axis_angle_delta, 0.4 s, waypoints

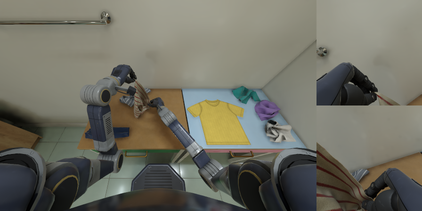R 547 60 852, 34 74 -58, 91 -40 2, 0, tips 15 38 125, 24 48 125, 7 50 126, -10 43 56, -22 42 51. L 531 130 1087, 54 -20 -82, -82 11 -57, 0, tips 17 -41 125, 24 -50 126, 6 -44 124, -10 -43 56, -22 -42 51. Base. Head 0 54. Camera 106 0 1448, 58 0 -82, 0 -100 0

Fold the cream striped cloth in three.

right position: -0.3 -4.0 2.5; rotation: -0.96 0.06 0.29 7.9; thumb: 0.1 1.4 -0.5; index: -0.2 -0.4 -0.2; middle: -0.1 -0.7 -0.4; ring: 0.0 0.0 0.0; little: 0.1 -0.1 0.0
left position: 0.0 0.0 -0.2; thumb: -0.1 -1.1 -0.5; index: -0.2 0.7 -0.2; middle: 0.0 0.2 -0.1; ring: 0.0 0.0 0.0; little: 0.1 0.1 0.1
base: 0.0 0.0 0.0
head: -0.1 0.0
